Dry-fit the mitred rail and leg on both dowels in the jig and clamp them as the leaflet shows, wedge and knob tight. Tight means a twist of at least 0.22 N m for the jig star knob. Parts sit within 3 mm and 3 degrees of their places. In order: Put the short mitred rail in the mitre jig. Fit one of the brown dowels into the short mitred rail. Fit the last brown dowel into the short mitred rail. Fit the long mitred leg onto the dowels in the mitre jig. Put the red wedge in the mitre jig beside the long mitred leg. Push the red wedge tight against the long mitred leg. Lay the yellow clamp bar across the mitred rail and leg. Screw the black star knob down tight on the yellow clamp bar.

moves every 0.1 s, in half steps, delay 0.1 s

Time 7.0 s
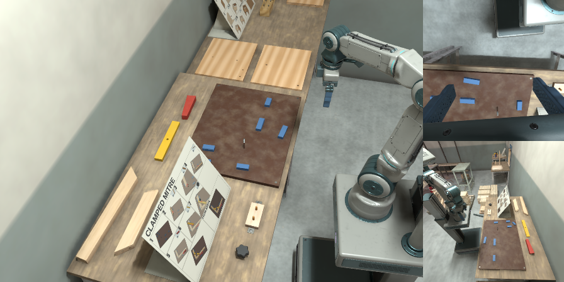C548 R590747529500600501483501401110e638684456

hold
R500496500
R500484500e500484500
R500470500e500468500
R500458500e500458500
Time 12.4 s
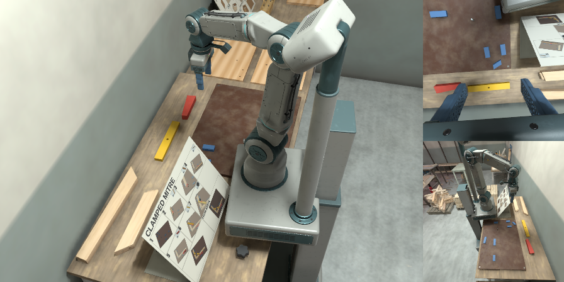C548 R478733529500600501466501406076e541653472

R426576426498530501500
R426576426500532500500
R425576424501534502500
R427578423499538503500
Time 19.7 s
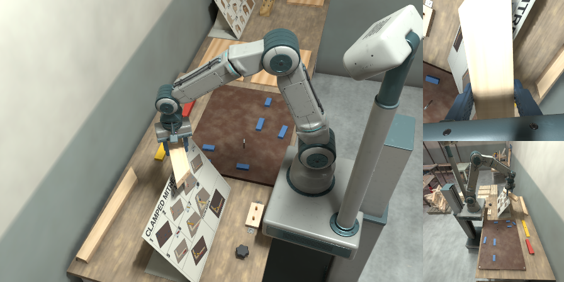C548 R465758479499600501402499480052e547659471

B441502460
B448502465
B456501470
B466501477
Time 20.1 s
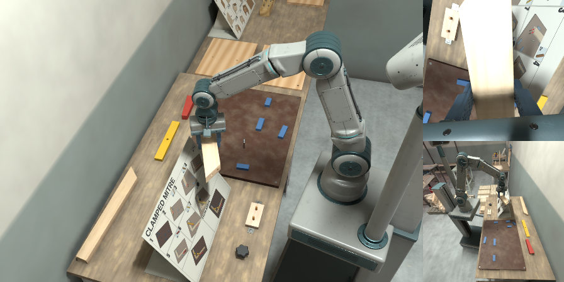C548 R490758483499600501400499492052e569659466

B478501486
R497500500 B490500493
hold
R497500500
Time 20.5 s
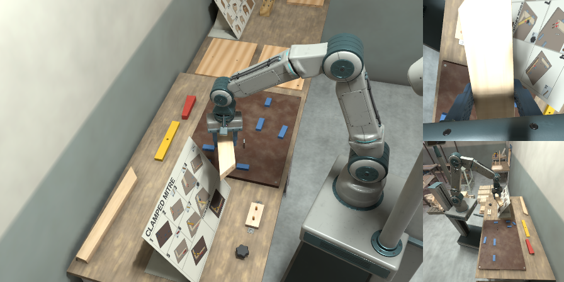C548 R498758484499600501400499495052e574659464

hold
hold
hold
hold
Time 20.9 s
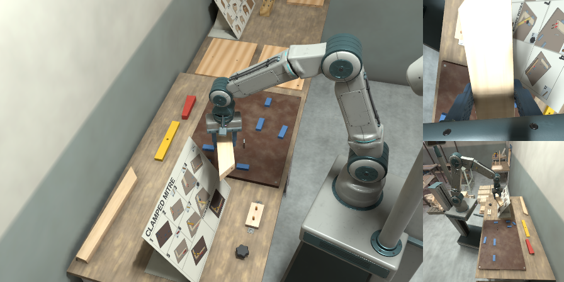C548 R498758484499600501400499495052e574659464

R499512517500492500500 B500500500
R496528539500484500500
R492546559500474500500
R493560570500464500500
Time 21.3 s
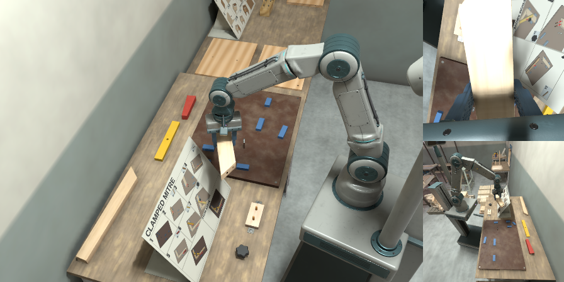C548 R497762489499600501401500487052e570661468

R497572578500452500500
R500582581500444500500
R501588579500440500500
R502588575502440501500
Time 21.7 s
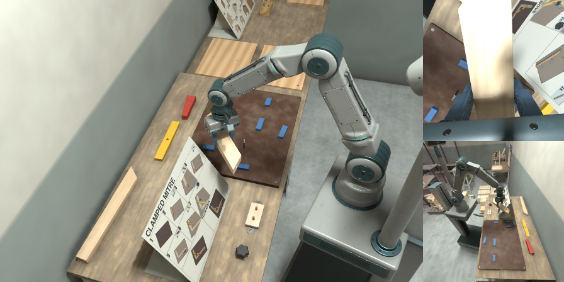C548 R497778505500600500412500452052e561669481

R503590571502438501500
R506592565500438500500
R507594560500438500500
R506594555502442501500
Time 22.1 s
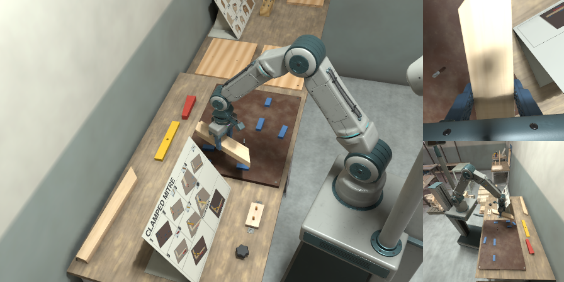C548 R497798520500600500443500418052e555681496

R506590542502450501500
R506580531500460500500
R503562518500472500500
R501544508502484501500
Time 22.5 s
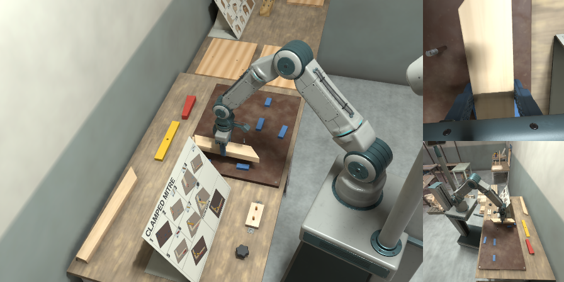C548 R499817528500600500474500404052e550692506

R502522501
R501506498
R500498500
hold
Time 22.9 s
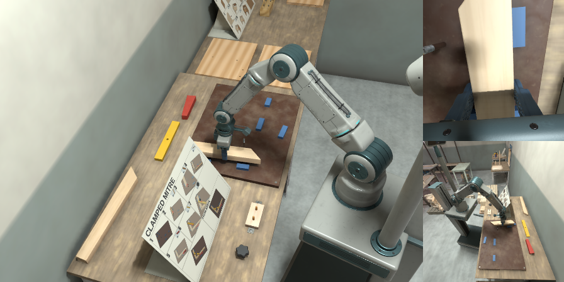C548 R499821529500600501478501402052e549694507

hold
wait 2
R506502500497498500500
R508504499
R508510499
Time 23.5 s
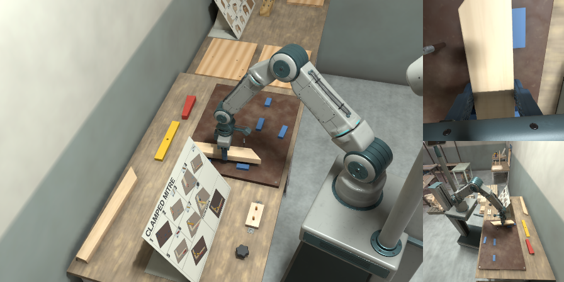C548 R500822529500600500479500402052e550695508

R503512500
R500514500
R500514500
R500516500
